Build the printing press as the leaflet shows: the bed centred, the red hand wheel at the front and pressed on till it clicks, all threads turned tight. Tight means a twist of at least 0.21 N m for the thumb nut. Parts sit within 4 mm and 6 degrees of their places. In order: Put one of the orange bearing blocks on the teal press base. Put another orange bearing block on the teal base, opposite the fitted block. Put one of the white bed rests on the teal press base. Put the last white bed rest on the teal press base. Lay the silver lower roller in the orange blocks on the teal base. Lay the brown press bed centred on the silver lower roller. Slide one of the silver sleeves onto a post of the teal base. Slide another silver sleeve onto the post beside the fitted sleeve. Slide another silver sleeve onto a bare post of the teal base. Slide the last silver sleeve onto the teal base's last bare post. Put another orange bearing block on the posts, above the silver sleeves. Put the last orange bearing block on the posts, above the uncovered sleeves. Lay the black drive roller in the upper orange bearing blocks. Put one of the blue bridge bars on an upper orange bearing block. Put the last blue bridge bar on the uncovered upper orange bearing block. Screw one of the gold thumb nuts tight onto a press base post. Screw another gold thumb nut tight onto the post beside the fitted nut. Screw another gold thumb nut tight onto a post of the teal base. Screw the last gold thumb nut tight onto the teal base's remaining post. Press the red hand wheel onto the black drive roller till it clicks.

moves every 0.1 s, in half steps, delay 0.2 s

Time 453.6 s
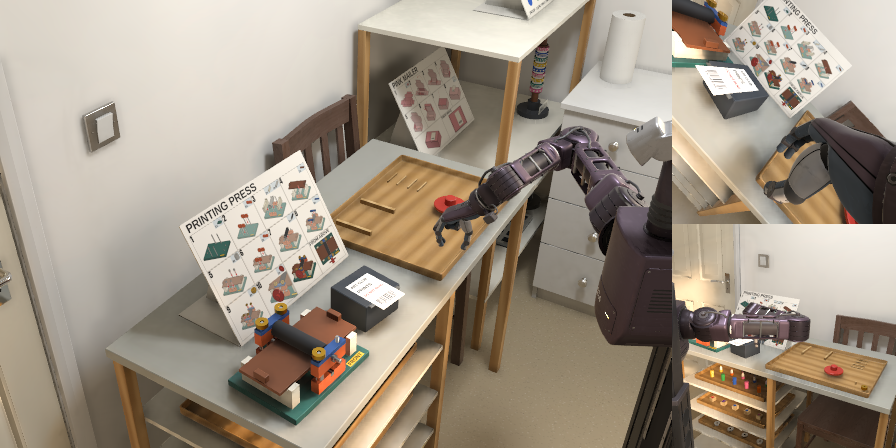C533 R570752620500600500408500539038t512514605i520565606m506565605r492534555l482533550e644708654

hold
hold
R500500500e504492500
R505498511e516498499
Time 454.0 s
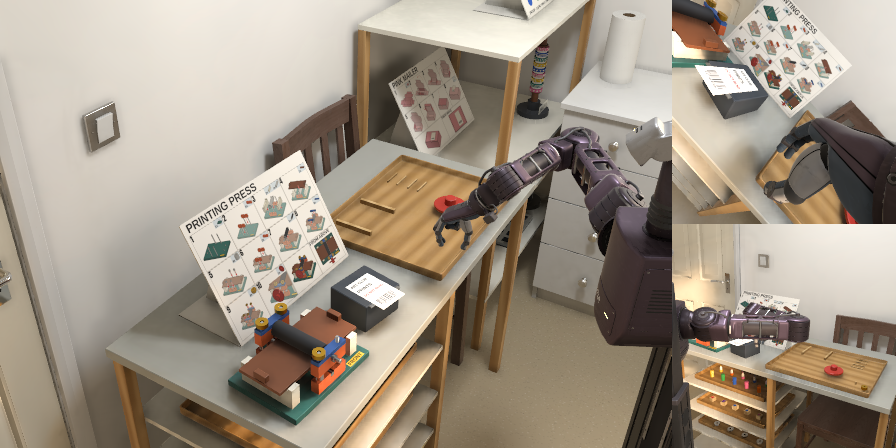C533 R570752620500600500408500539038t512514605i520565606m506565605r492534555l482533550e645709654

R514496529500502500500e537508498
R526500557500508500500e565524495
R536502584500512500500t500502500i500498500m500499500e582524489
R543508598500516500500t500501500i500499500e588524483
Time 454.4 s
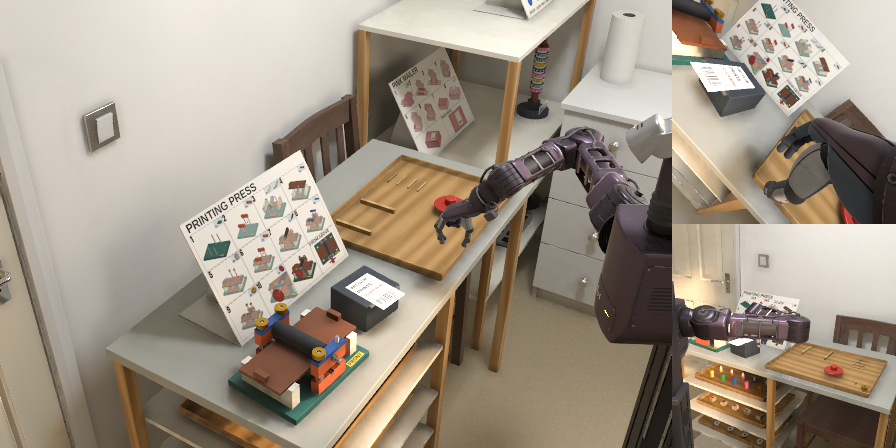C533 R572752624500600500408500540038t512514605i520565606m506565605r492534555l482533550e648708654

R545512606503518501500
R547514605503520501500
R545516606502520499500
R544516605500520500500
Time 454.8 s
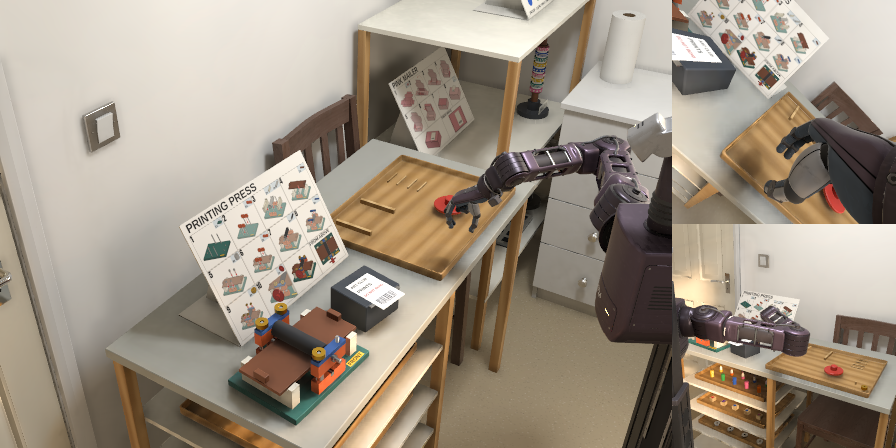C533 R580754643500600500413500550036t512515605i520563606m506564605r492534555l482533550e664713651

R545518606500520500500e541516482
R545516606500520500500e533516484
R545516606502520499500e523512488
R544514605502520499500e516502492
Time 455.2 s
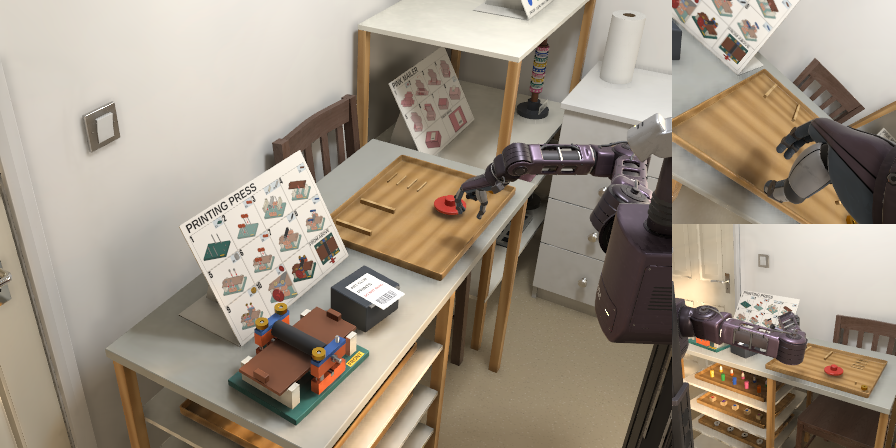C533 R588757663500600500420500560036t512515605i520563606m506564605r492534555l482533550e674715648

R544516605503520501500e507504496
R544516605503520501500e500502500
R544516605502520499500e490504504
R544516605502520499500
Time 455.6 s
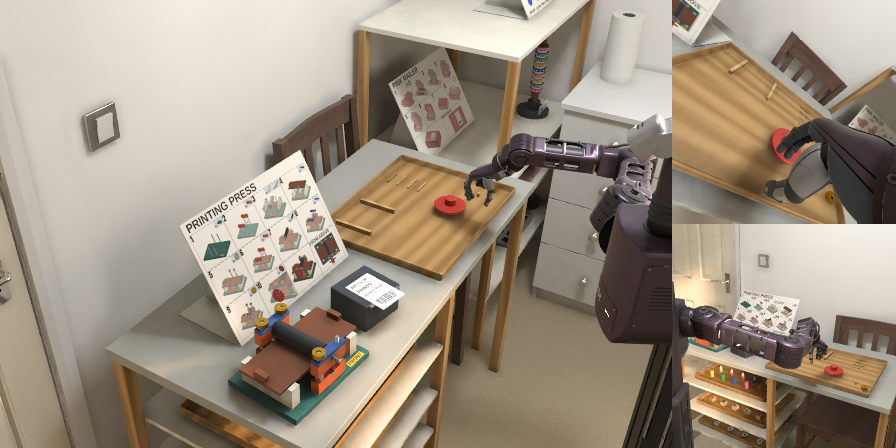C533 R597760684500600500429500570036t512515605i520563606m506564605r492534555l482533550e678717646

R544516605502520499500
R544516605502522499500
R544516605502522499500
R541518604502520499500
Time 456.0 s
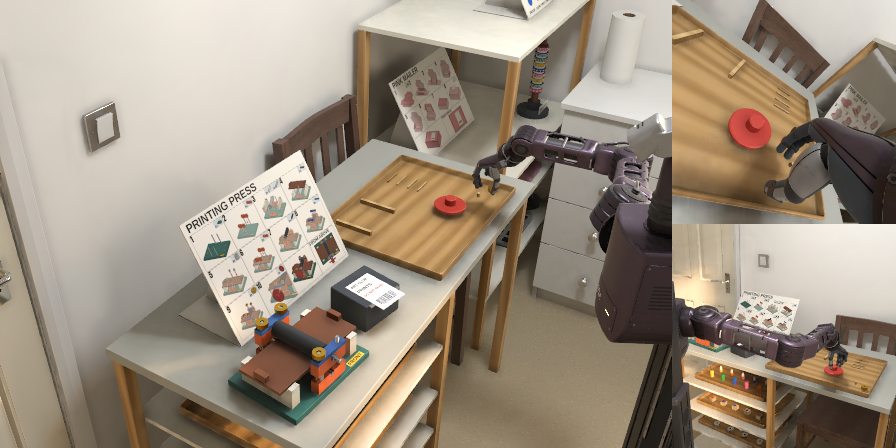C533 R606764707500600499440501580036t512515605i520563606m506564605r492534555l482533550e674716647

R540522598502518499500e437498520
R532526581503516501500
R525528562503512501500
R514524538502508499500
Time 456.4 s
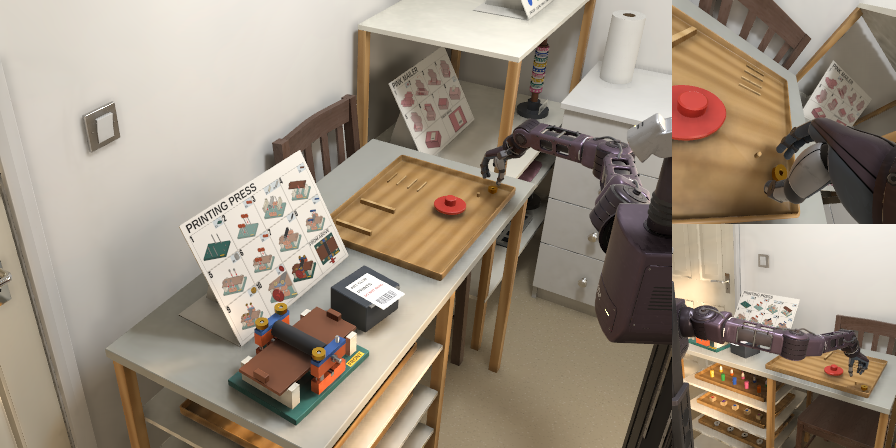C533 R614769726500600499450501587036t512515605i520563606m506564605r492534555l482533550e663716651

R507518519502504499500
hold
hold
hold
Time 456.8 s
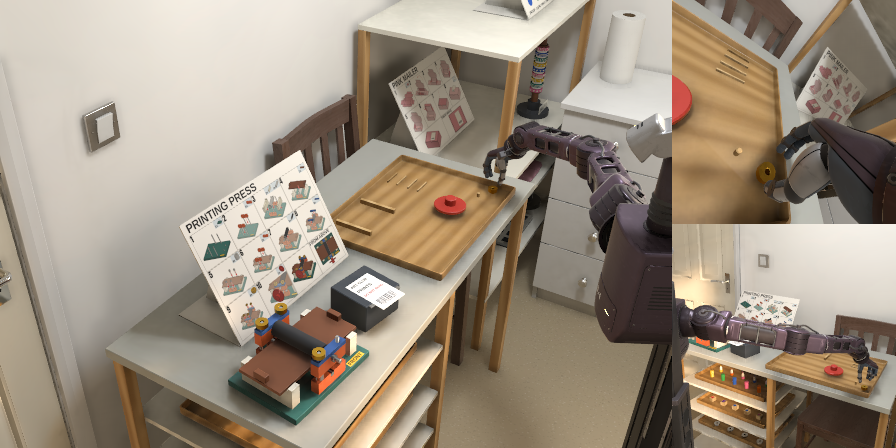C533 R616773732500600500454500589036t512515605i520563606m506564605r492534555l482533550e657715652

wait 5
R499496494
hold
hold
hold
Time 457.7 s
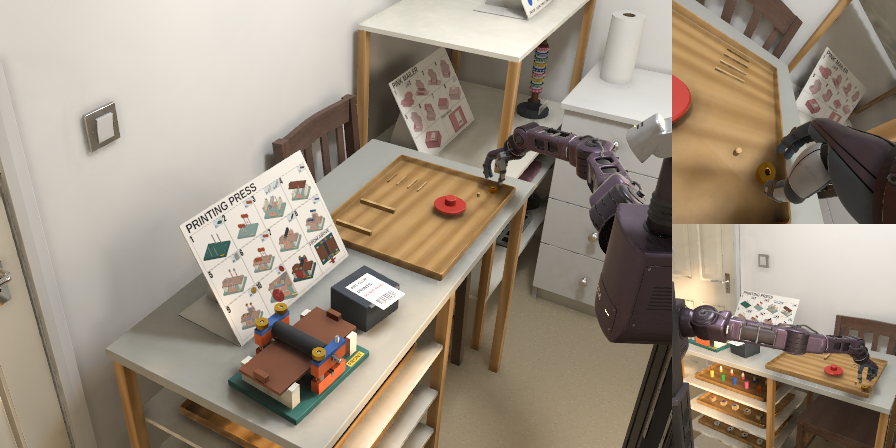C533 R616773732500600500454500589036t512515605i520563606m506564605r492534555l482533550e656715652

R502504496
R503510498
R502510499
R499510498
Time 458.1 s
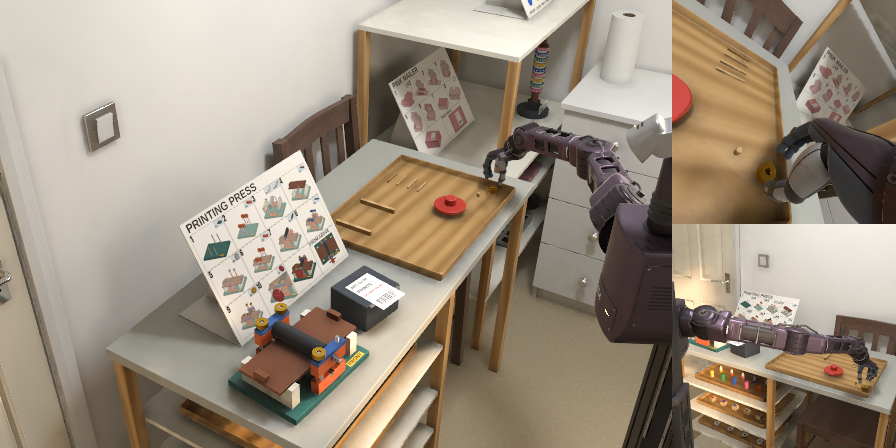C533 R616774732500600500454500589036t512515605i520563606m506564605r492534555l482533550e656715652

R500516496
R501524494e492530495
R501526497e489548490
R497526495t500502500i500496500m500498500e486556490
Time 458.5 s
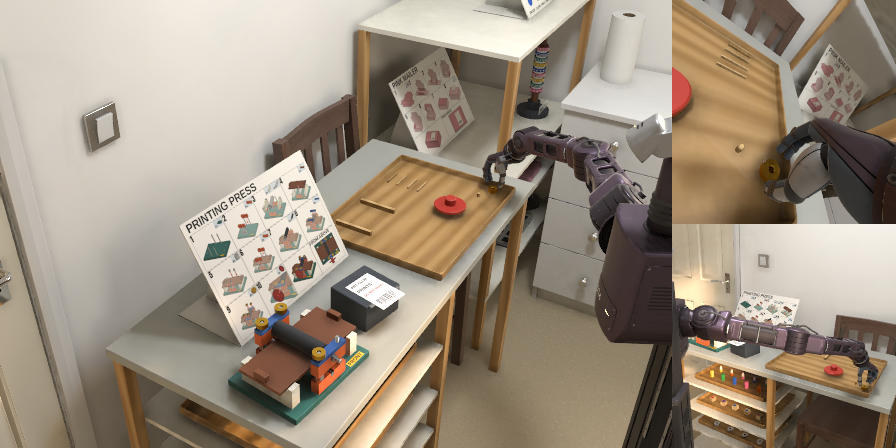C533 R616777732500600500453500589036t512515605i520563606m506564605r492534555l482533550e655716653

R497520495t500505500i500494500m500495500e485542491
R495512496i500493500e484526493
Rt500505500m500495500e486512497
R499500498t500502500m500499500
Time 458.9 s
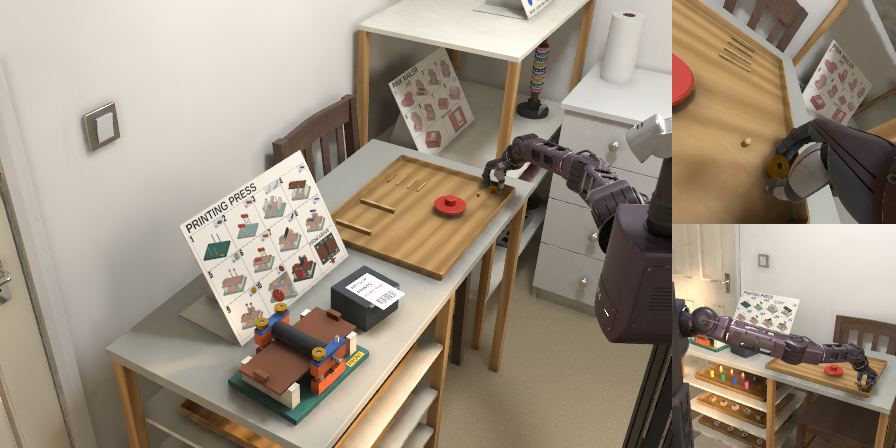C533 R616782732500600500454500589028t512519605i520558606m506560605r492534555l482533550e652726651

Rt501507499i499496499m500497499l500500499
Rt501512497i499493498m499495498r500500498l500500498
Rt501510497i499494498l501500498
Rt501510498i499493499m500495499r500500497l501500498
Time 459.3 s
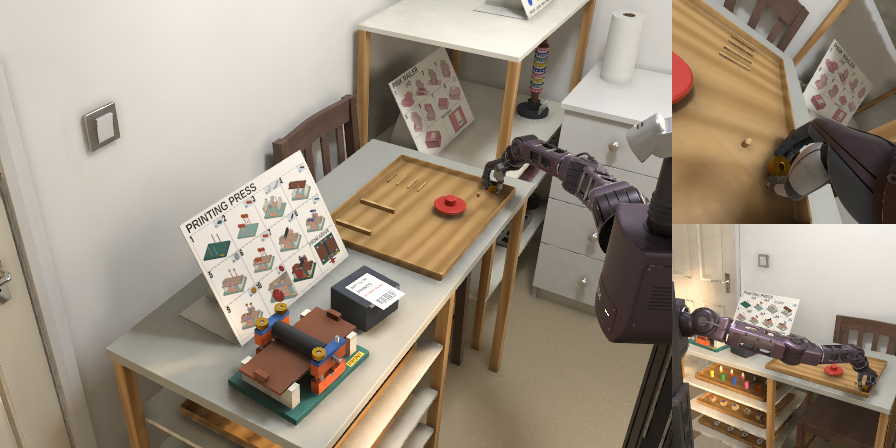C533 R616782733500600500454500589022t513522604i520556605m505557605r492534555l482533549e651726651

Rt501509498i499493498l501500498
Rr500500498
Rt501508498i499495498m500497499r500500498l500500498
R499494494t501510498i499495499r500500498l500500498
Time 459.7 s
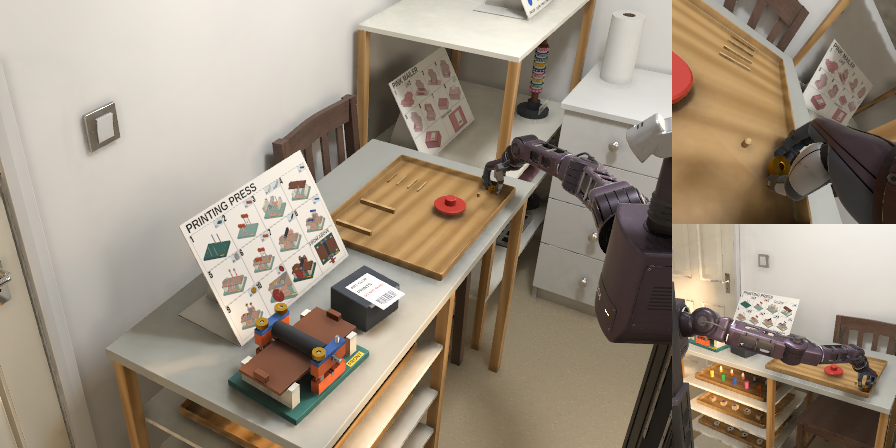C533 R616782733500600500454500589021t512522604i520555605m505556605r492533552l483533547e651726651

R496478490t501512497i499493498m500496498r500500498
R489464479500496500500m500495498r500500498l500500498
R472450451500490500500t501513497i499492498m500494498r500501498
R457448423500484500500i499492498l500501499
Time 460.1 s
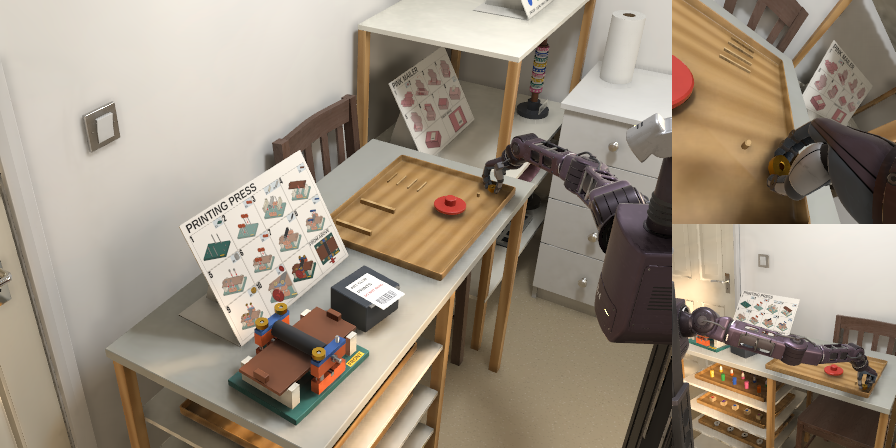C533 R616780732500600500454500589021t512522604i520555605m505556605r492533550l482533545e652726651

R445454405500480500500t501515496i499491498l500501499e562510482
R440468396500478500500r500501499e545520481
R435480392500476500500m499494498l500501499
R434486390498476501500t502515496
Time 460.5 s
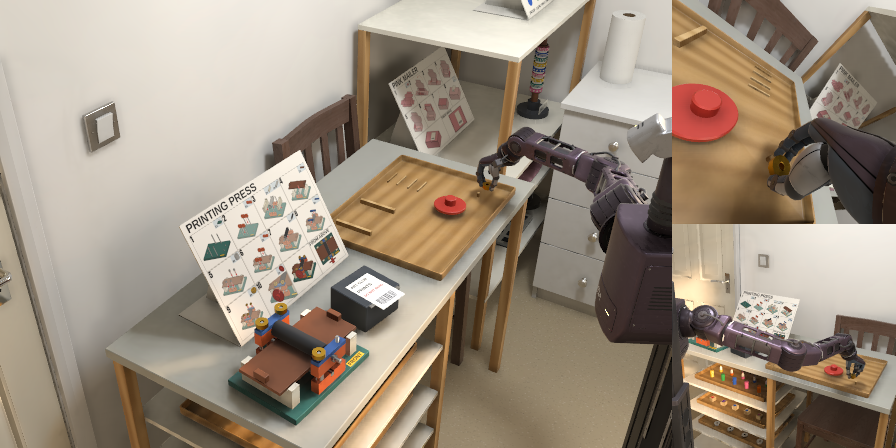C533 R608771718500600500445500583021t512522604i520555606m506556605r492534548l482534544e664725649

R432486391498476501500
R432486391498476501500r499501499e503504498
R432486391498476501500e494504501
R432486391497476499500e487498506
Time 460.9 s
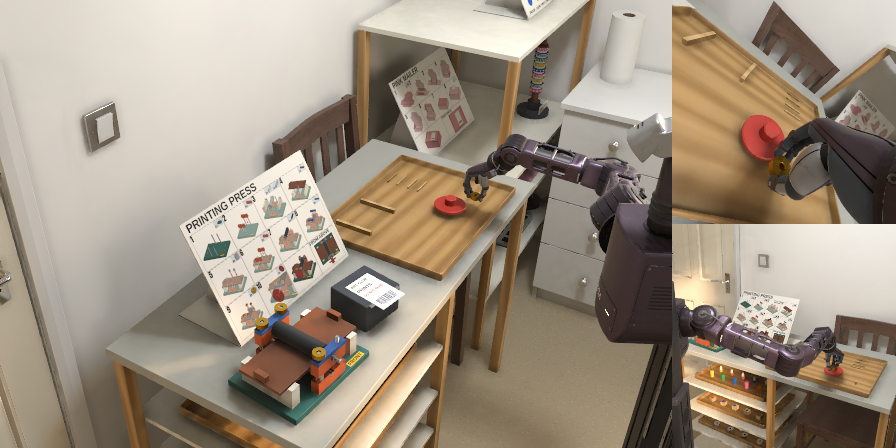C533 R596768698500600501433499574020t511522604i520554606m505556605r492535547l482535543e670727646

R432486391497476499500e480492510
R432484391498476501500e473480514
R433484393498476501500e471458521
R433484393498476501500e458436526
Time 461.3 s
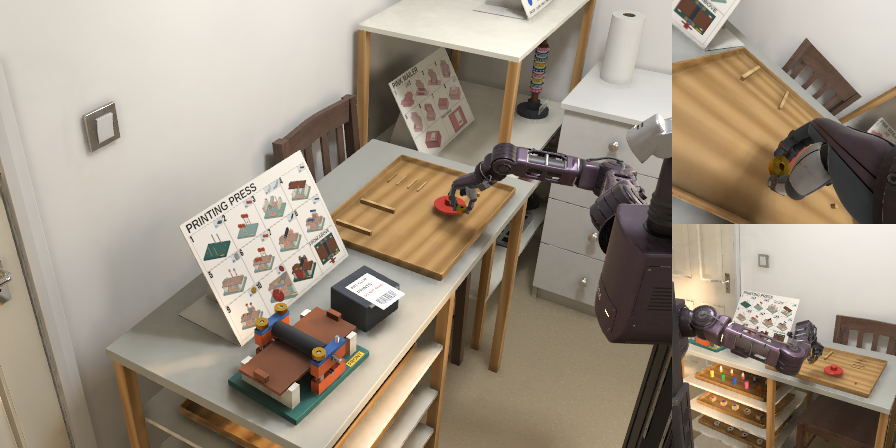C533 R583766678500600501422500563020t511522604i520554606m505556605r491536547l482535543e668727647

R433486393499476498500e449432527
R433486393499476498500e437438523
R434486390498476501500e429446518
R435484392498476501500e420454512
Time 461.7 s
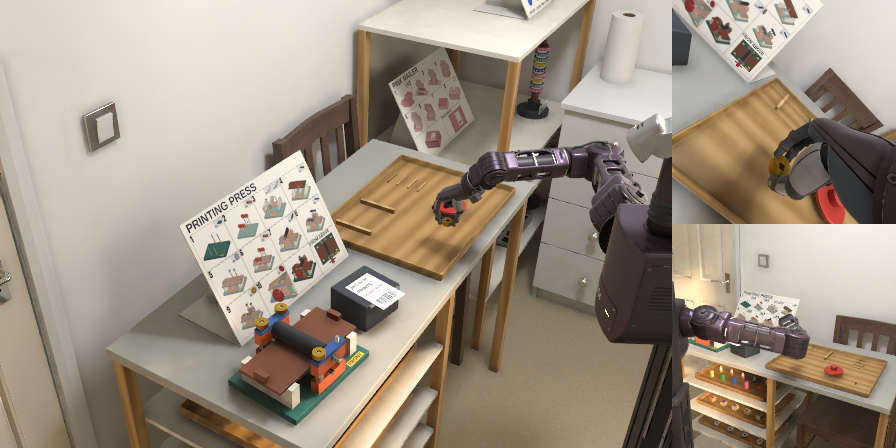C533 R571763657500600501413500550020t511522604i520554606m505556605r491536547l482535543e661717651

R435484392500478500500
R433482393500478500500
R436486394500476500500
R436484394498476501500
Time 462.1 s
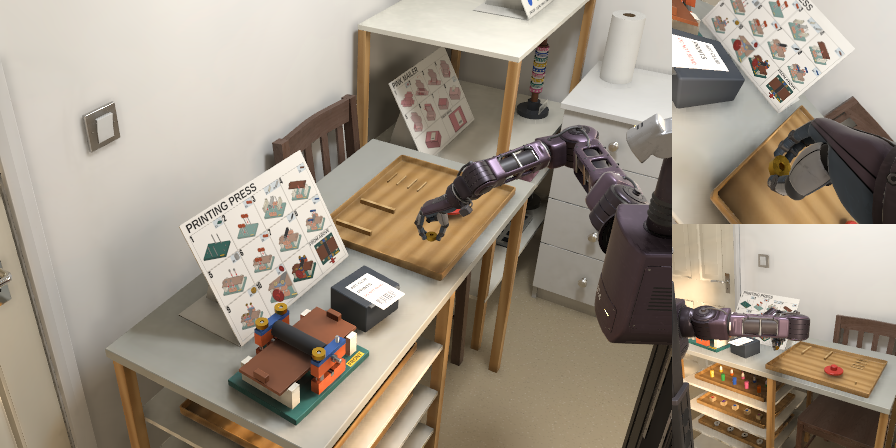C533 R557760634500600501406500534020t511522604i520554606m505556605r491536547l482535543e640705654

R436484394498476501500
R434484395498478501500
R436486394500476500500
R436484394500476500500
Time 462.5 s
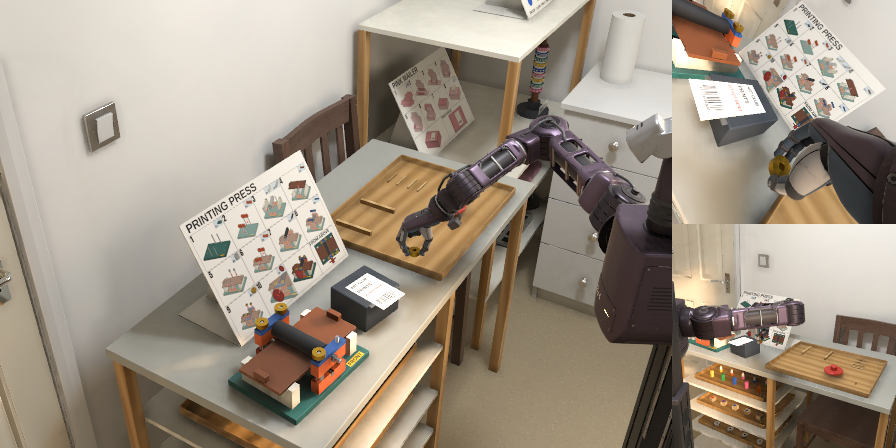C533 R546757616500600500402500521020t511522604i520554606m505556605r491536547l482535543e626700652

R437484395500476500500t503515496i498491497e404474449
R436482394500478500500e407474442
R436484394501478502500e414476438
R436484394499478503500e417486431
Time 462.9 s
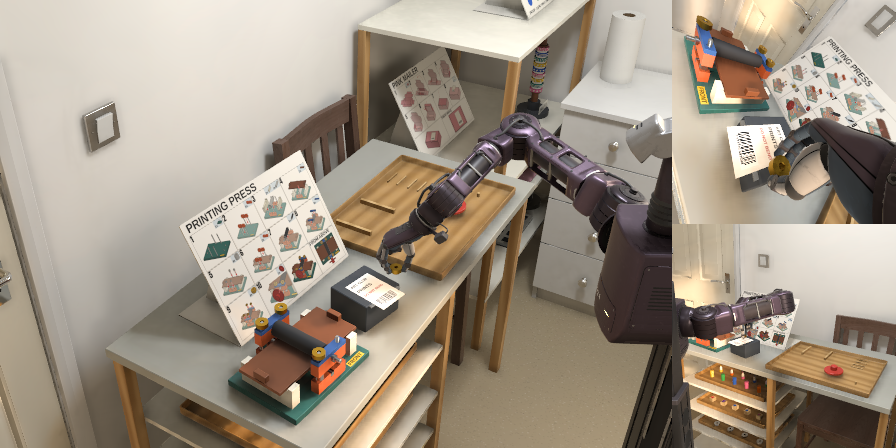C533 R534755596501600500400501505020t512522604i520554606m505556605r491536547l482535543e607695643

R436484394498476501500e424484427
R436484394498476501500
R436484394501476502500
R437484395501478502500
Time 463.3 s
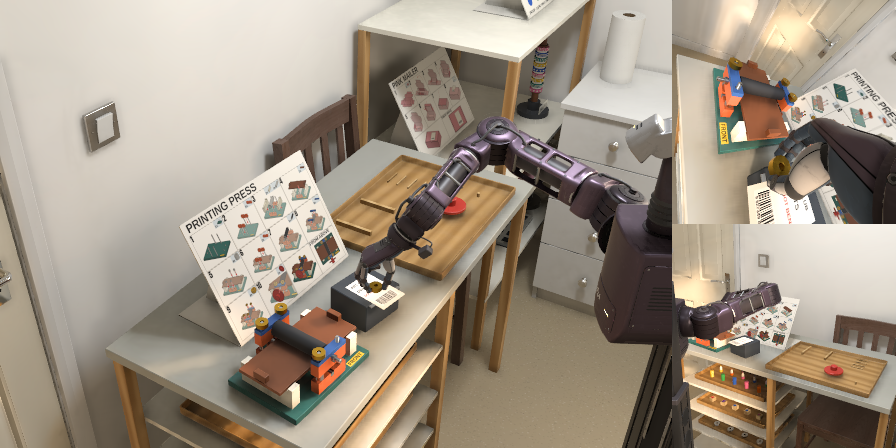C533 R522752576501600500400501490020t512522604i520555605m505556605r491536547l482535543e590691630

R438486397501478502500
R441490402498478501500
R449498414498482501500e459514419
R461508434499486503500e473512437
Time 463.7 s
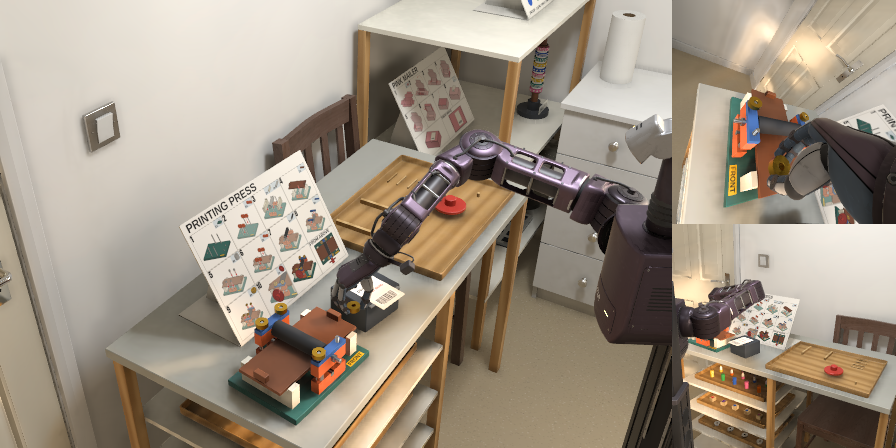C533 R510750556500600501403501475020t512522604i520555605m505556605r491536547l482535543e578691613

R476516458499492503500
R490518480501496502500
hold
hold
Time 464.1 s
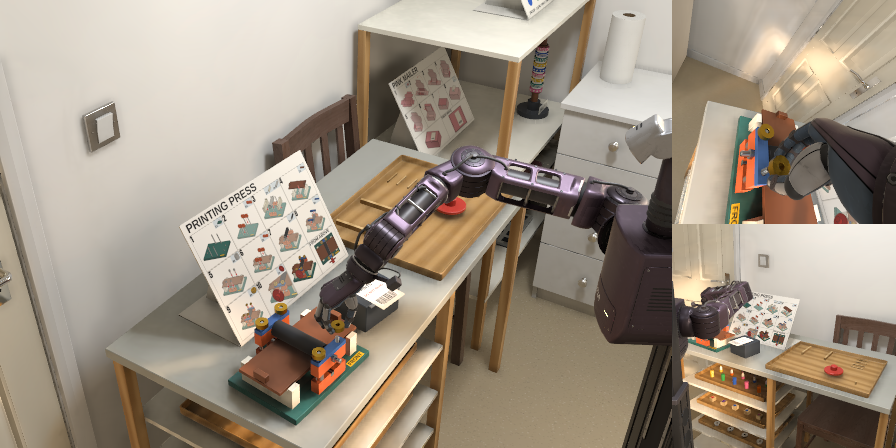C533 R503752544500600500406500467020t512522604i520555605m505556605r491536547l482535543e572694600

hold
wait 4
R503500501t501515496m501495499
hold
R503500501
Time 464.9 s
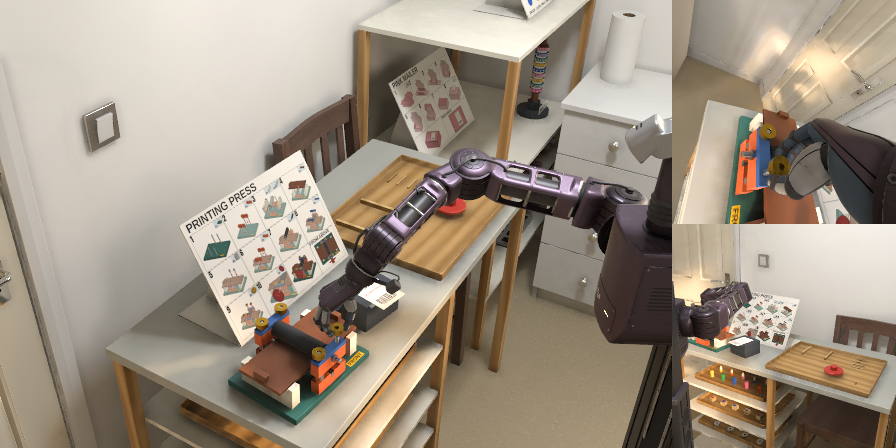C533 R503752544500600500406500467020t512522604i520555605m505556605r491536547l482535543e572695599

hold
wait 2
R502502496
R504504495499500498500
R504508495
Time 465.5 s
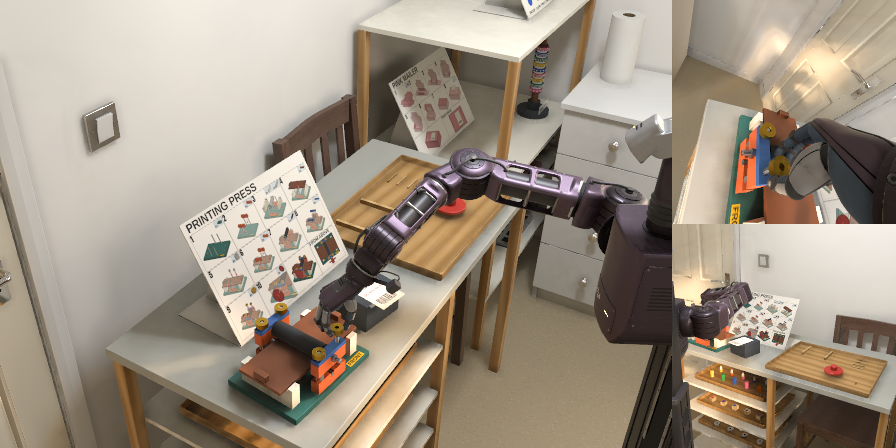C533 R503753544500600500406500467021t511522604i520554605m506556605r491536547l482535543e572695599

R502508496
R501510497
R502512499
R502512499
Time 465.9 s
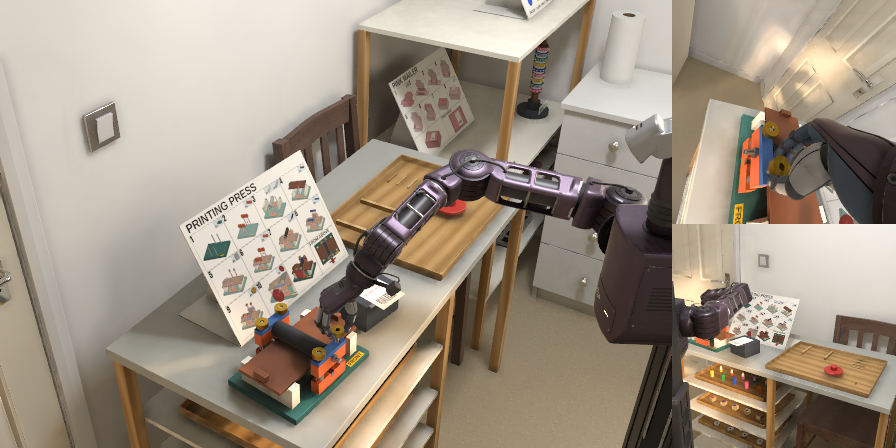C533 R503754544501600500406501467021t511522604i520554605m506556605r491536547l482535543e571696599

R502512499
hold
hold
hold
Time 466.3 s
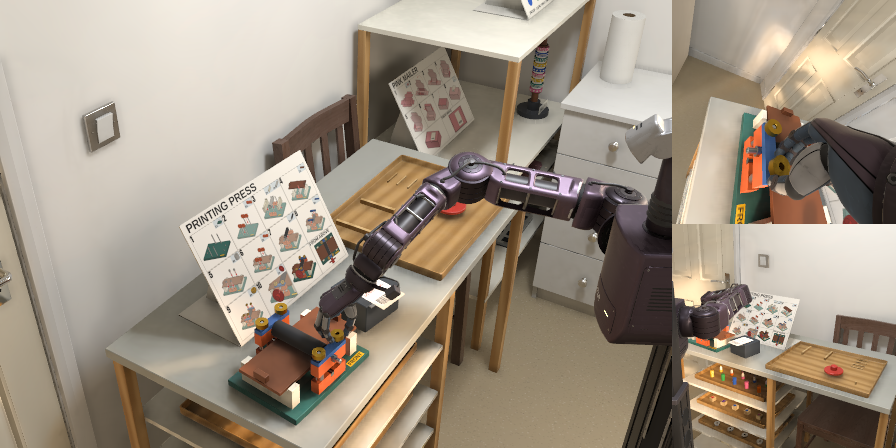C533 R503756544501600500406501467020t512522604i520555605m506556605r491536547l482535543e571697599

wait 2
R503500501500546500500t504522493i498487496m499490496
R502502499502592499500t504528489i498484494m499487494
R502500499502622499500i498483494
R502500499501620502500t503521493i498487496m500490497
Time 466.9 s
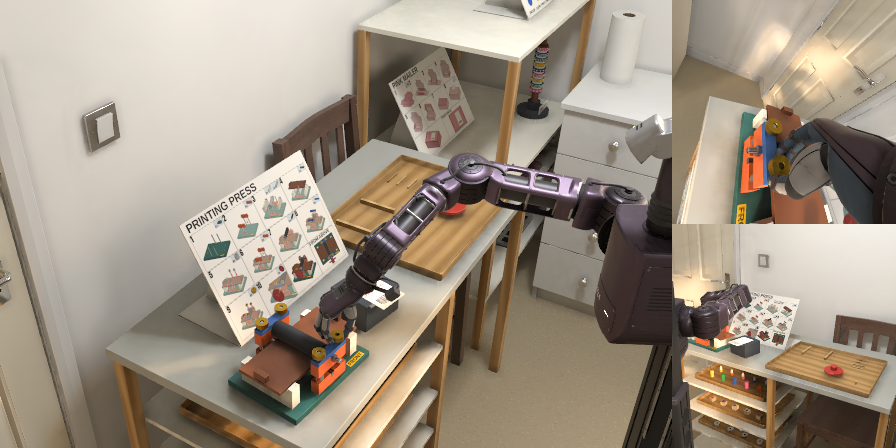C533 R503757544501600500402501483020t512523604i520555606m505556605r491536547l482535543e570696595

R503500498501582502500t502507498i499496499m500497499
R503500498501538502500t501499500i499502500m500502500
Rt501498500i499503500m500503500
hold
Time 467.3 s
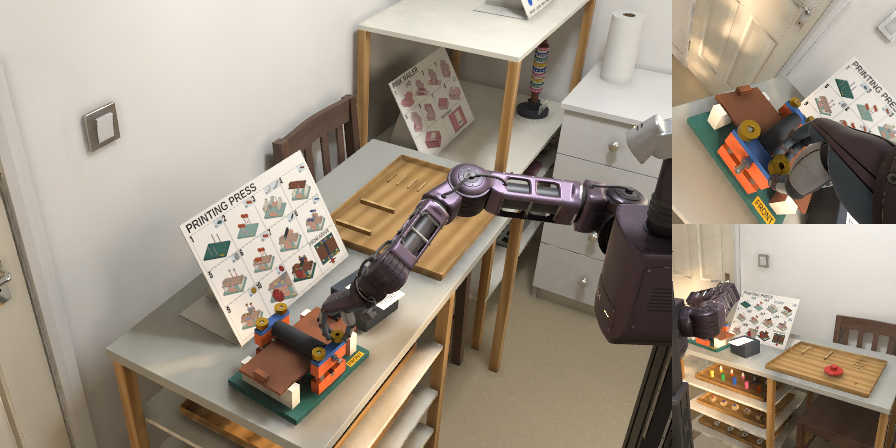C533 R503757544500600500410500544020t511523604i521555606m506556605r491536547l482535543e568697584

Rt500499500
R501498502m500499500
R500496519500498500500m500499500
R496494528500496500500
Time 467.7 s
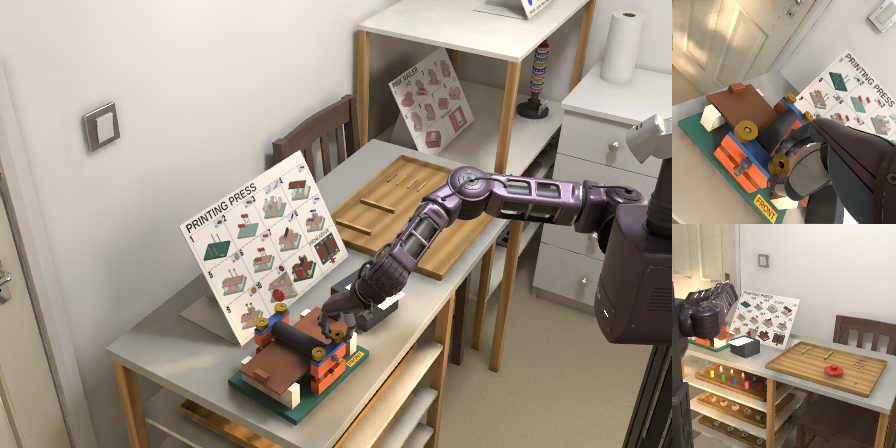C533 R503757544500600500412500548025t512521604i520558606m506559605r491536547l482535543e568697583

R484496501500496500500
R476496461501496502500
R494500445501496502500t502504499
R520500460501494502500t507508499
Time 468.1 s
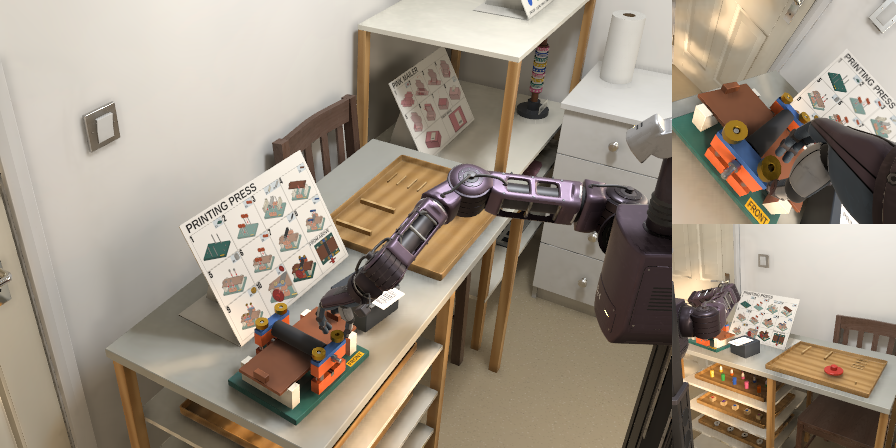C533 R501757546500600500411500546029t507516604i520558606m506558605r491536547l482535543e568697586

R539500506500494500500i500501500r500500501l500500501e505482539
R540496548t501501500r500500502l500499503e512474568
R515498554499496498500l500499502
R486500535m499493498
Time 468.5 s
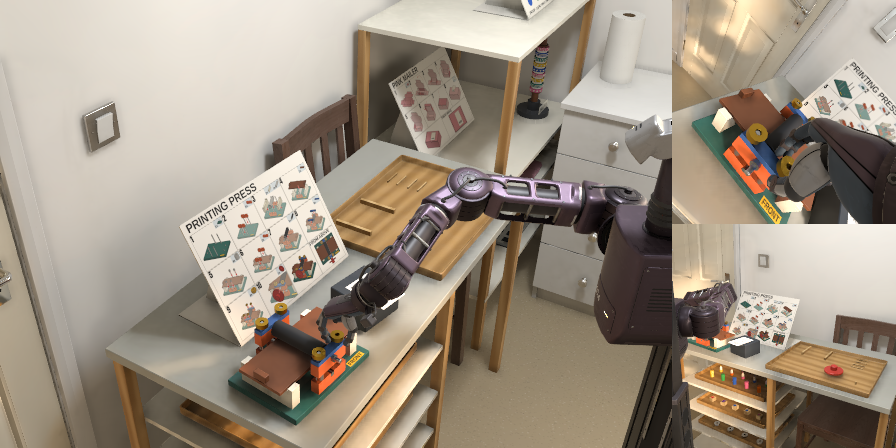C533 R504757542499600500409499542027t513522604i520559606m506564607r491536547l481535543e568697583

R465500486500496500500i499495499m500499499r500499501
R465500448500496500500r500500502l501500501
R493500440501494502500i500499500m500501501l500500502
R521500461501494502500t508506500r500500502
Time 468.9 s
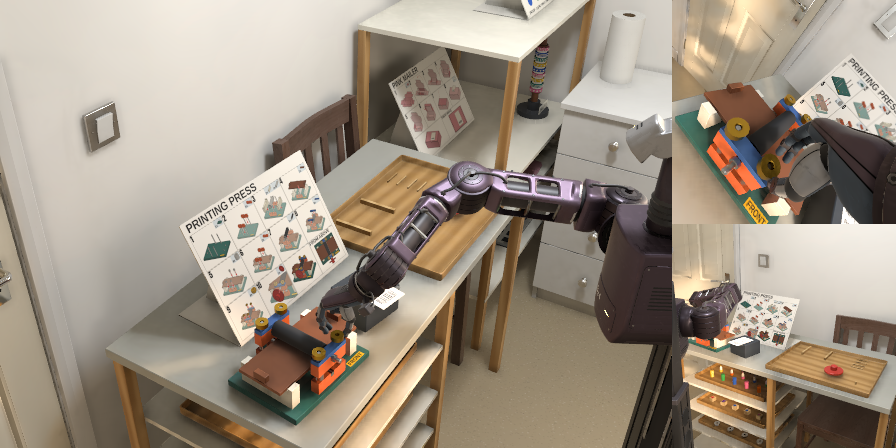C533 R502757546500600500408500540027t508518604i520558605m505557605r491535549l481534545e569696587

R538500512500496500500l500500501
R536498550500496500500t501501500r500500502l501500501e511482566
R512500556500496500500m499495498l501500501e509490553
R483500534500496500500m499493498r500500502e502502515
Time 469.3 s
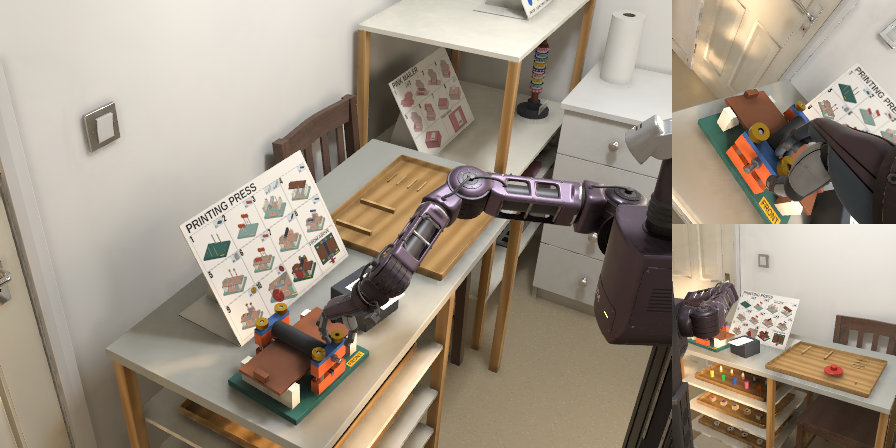C533 R505757544499600500407500536029t513521604i521562606m506564607r491535552l481534547e569696588

R467498485500496500500i499494499m500498499l500500501e494510468
R469500446500496500500i500499499
R496500441500496500500m500501500r500499501l500500501
R524500464500496500500t507506500i500501500
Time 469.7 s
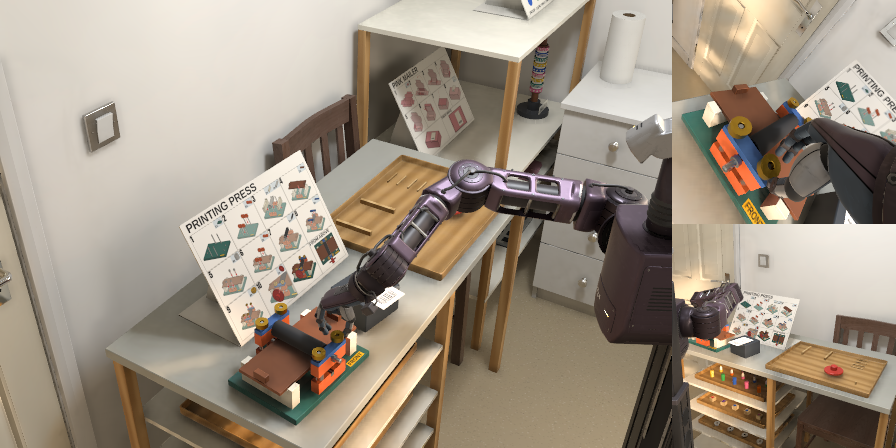C533 R501757546500600500406500534027t508518604i520558605m505557605r491535553l482534548e569696589

R537500514500496500500
R533496553500496500500t501501500r500500501
R507498560500496500500m499494499r500500501l500499501
R481500533500496500500t499500500m499493499
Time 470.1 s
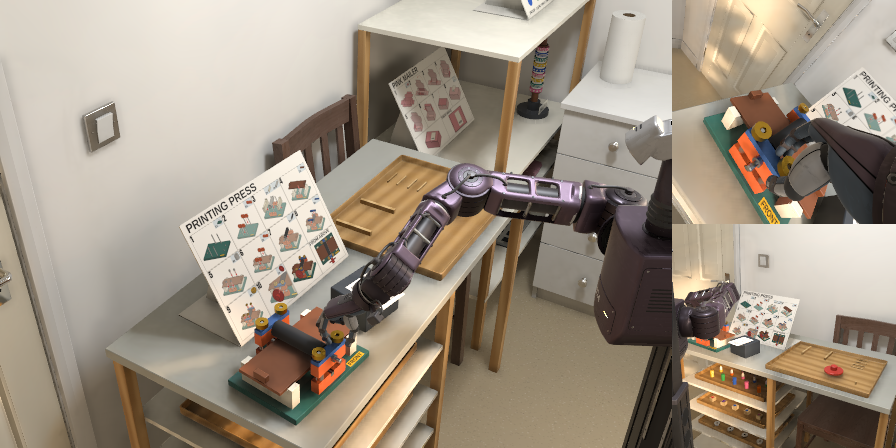C533 R504757542500600500405500531028t513521604i520559605m506565606r491534554l482534549e569696586

R468500482500494500500i499494499m500498500
R472500444i500498500l501500500e488512439
R501500441500496500500m500501500l501500500e493498455
R525500465500496500500t508506500i500501500
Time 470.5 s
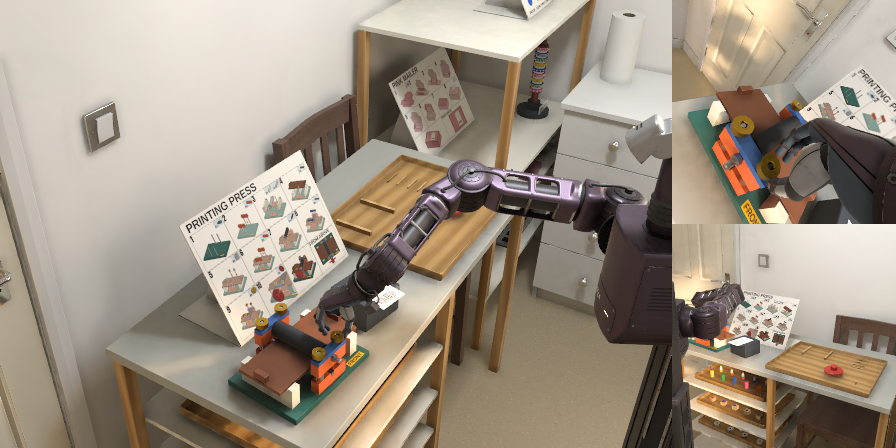C533 R501757546500600500404500528027t508518604i520558605m505557605r491534555l481533550e569697590

R536500516500496500500
R529498555500496500500t501501500
R504498559500496500500m499495499
R480500532500496500500i499496500m499493499
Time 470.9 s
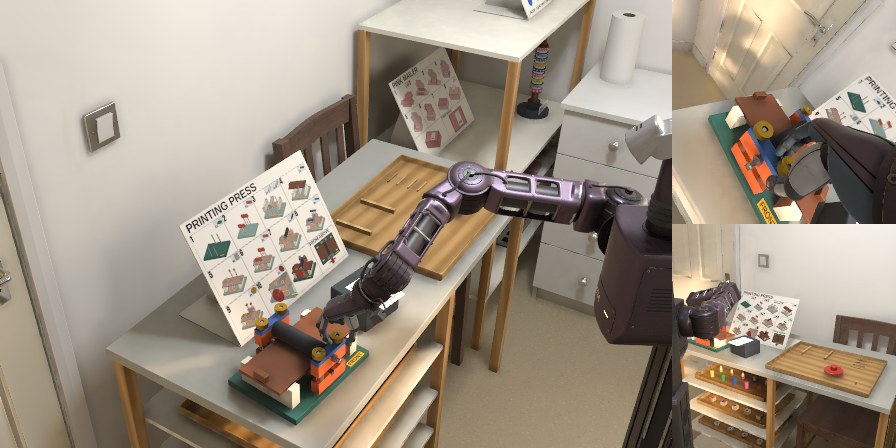C533 R504757542500600500403500525028t513521604i520559605m506565606r491534555l482533550e569696587

R468500480500494500500i499495500m500498500
R476500442
R503498441501496502500e493498459
R528498466501496502500t507506500e501484494
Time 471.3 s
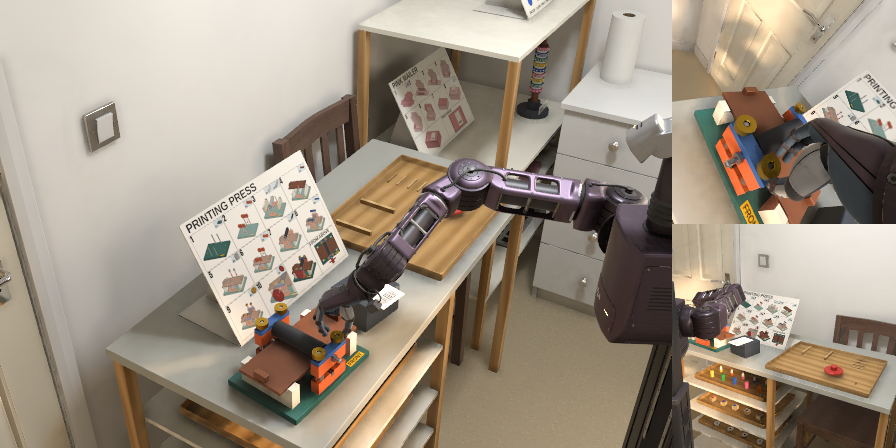C533 R501757546500600500402501522028t508517604i520558606m505558605r491534555l482533550e569697591

R535500518500496500500i500501500
R526498557500496500500t501501500
R501500558500496500500
R478500537500496500500m499493498
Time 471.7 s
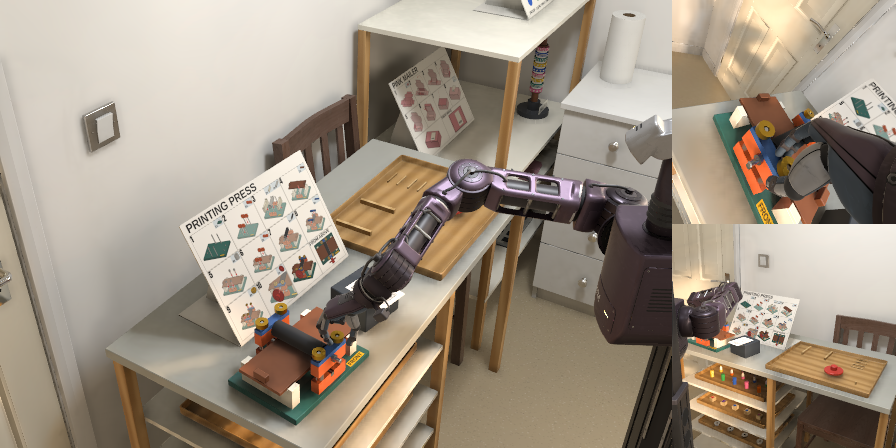C533 R505757542500600500402500519028t513521605i520558606m506564607r491534555l482533550e569695589

R475500513i499494499m500498499
R486500500i500498500
Rm500501500
hold
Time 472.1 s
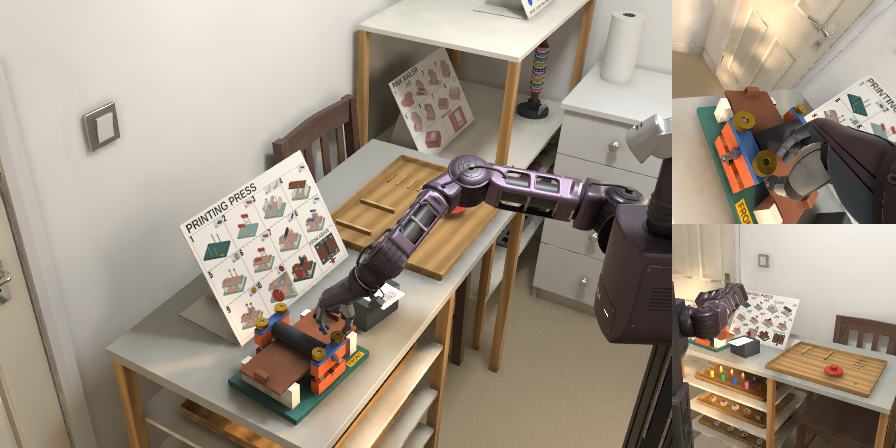C533 R501757549500600499401500517024t513520605i520558605m505557605r491534555l482533550e570696594

hold
R495498465500498500500
R494498438500496500500
R512500436500494500500t501501500
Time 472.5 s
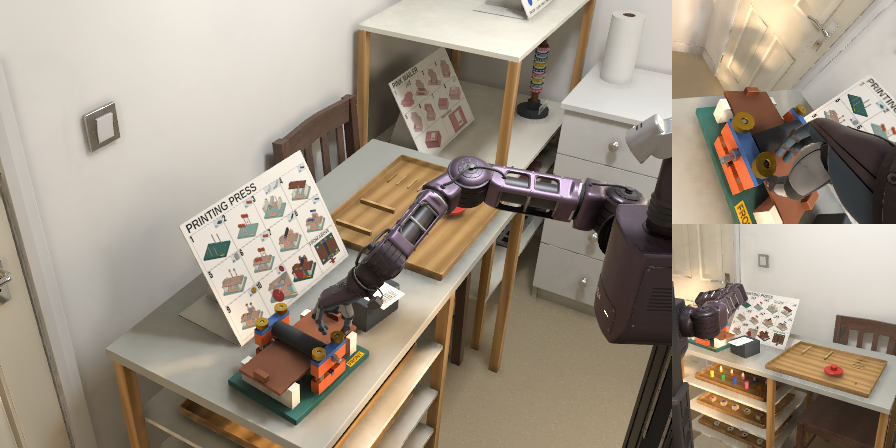C533 R501757549500600500401500517025t513520605i520558606m505558605r491534555l482533550e570696594

R532500464t508506500e501490497
R535500518500496500500e510480539
R523498559500496500500t501502500
R497500559500496500500t499500500m499494499
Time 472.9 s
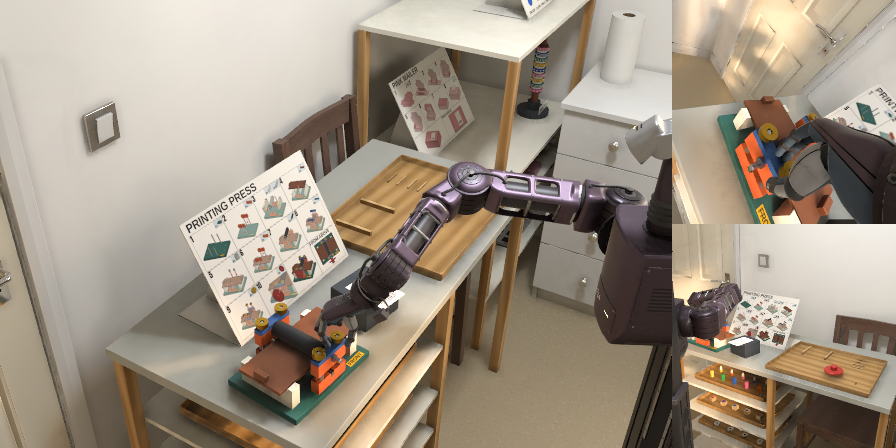C533 R504757540500600500401500513027t513520605i520558606m506563606r491534555l482533550e569696590

R476500529500496500500i499496499m499492499
R471500476500496500500i499495499m500498500
R484500440502496499500
R511500441500496500500m500501500
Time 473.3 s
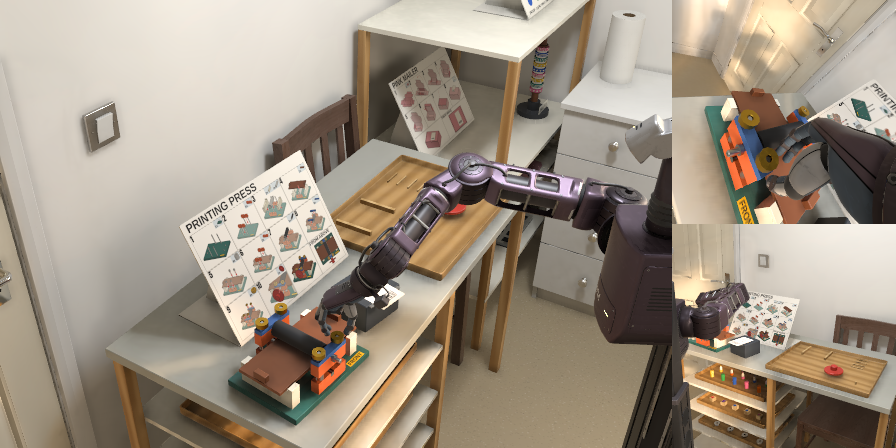C533 R502757548499600499401500511024t513521605i520558606m505557605r491534555l482533550e570696596

R532500468500494500500t507505500
R533500522t504504500i500501500e512482542
R518498559500496500500t501501500
R492500559500496500500
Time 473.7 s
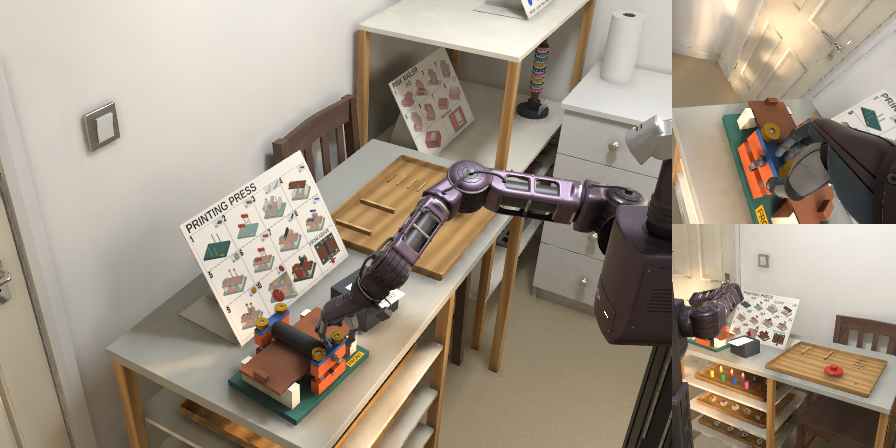C533 R505757541500600500400500507028t513520605i520558605m506563606r491534555l482533550e570696592

R473500529500496500500i499496499m499492498
R472500475500496500500i499494499m500498499
R487500437500496500500i500498500
R516500443500494500500m500501500
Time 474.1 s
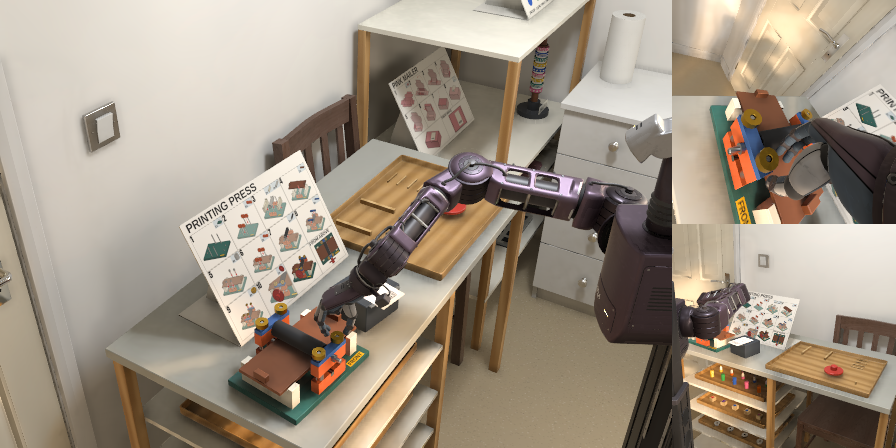C533 R501757547500600499400500504025t511520605i520558605m505557605r491534555l482533550e570697594

R534498472t507506499i500501500
R532498525500496500500e511482540
R515498559500496500500t501501500
R488500557502496499500m499494499
